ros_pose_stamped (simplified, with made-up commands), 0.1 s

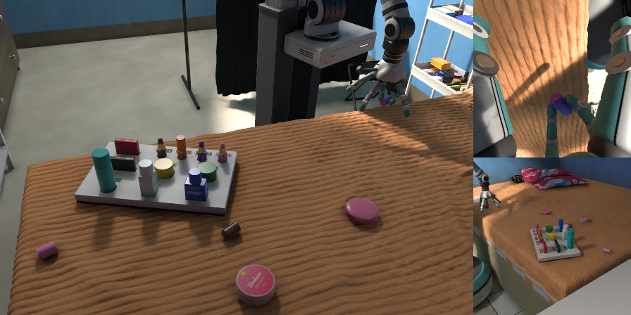R 427 -82 717, 0 0 -100, -6 100 0, 107, tips 0 -119 127, 112 -36 129, 19 27 146, -19 26 146, -111 -36 130. Base. Camera 1111 -1251 1398, -63 50 -59, 62 79 1
pose: {position: {x: 0.4267, y: -0.0818, z: 0.7173}, orientation: {x: -0.029, y: 1.000, z: -0.001, w: 0.000}}
gripper: {position: 0.1070}
thumb: {thumb_x: 0.0000, thumb_y: -0.1191, thumb_z: 0.1267}
index: {index_x: 0.1122, index_y: -0.0362, index_z: 0.1290}
middle: {middle_x: 0.0190, middle_y: 0.0265, middle_z: 0.1463}
ring: {ring_x: -0.0194, ring_y: 0.0263, ring_z: 0.1463}
little: {little_x: -0.1114, little_y: -0.0361, little_z: 0.1295}
base: {forward: 0.0000, left: 0.0000, turn_left: 0.000}

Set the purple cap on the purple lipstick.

pose: {position: {x: 0.4377, y: -0.0978, z: 0.7270}, orientation: {x: -0.031, y: 0.999, z: -0.011, w: 0.019}}
gripper: {position: 0.1026}
thumb: {thumb_x: 0.0000, thumb_y: -0.1199, thumb_z: 0.1261}
index: {index_x: 0.1121, index_y: -0.0362, index_z: 0.1291}
middle: {middle_x: 0.0145, middle_y: 0.0256, middle_z: 0.1456}
ring: {ring_x: -0.0146, ring_y: 0.0259, ring_z: 0.1452}
little: {little_x: -0.1109, little_y: -0.0361, little_z: 0.1299}
base: {forward: 0.0000, left: 0.0001, turn_left: 0.000}
